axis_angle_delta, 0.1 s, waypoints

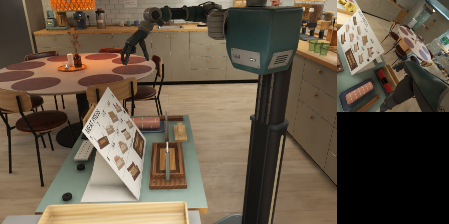R 286 -484 335, 0 0 -100, 100 0 0, 96, tips 15 -12 123, 24 105 124, 6 106 125, -10 40 66, -22 39 60. Base. Camera 869 716 622, -49 -78 -38, -84 54 -2

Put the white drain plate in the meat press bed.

position: 0.0 0.0 0.0; rotation: -0.99 -0.05 -0.14 0.1; thumb: 0.0 0.0 0.0; index: 0.0 0.0 0.0; middle: -0.1 0.0 0.0; ring: 0.0 0.0 0.1; little: 0.0 0.0 0.0
base: 0.7 -3.9 10.6
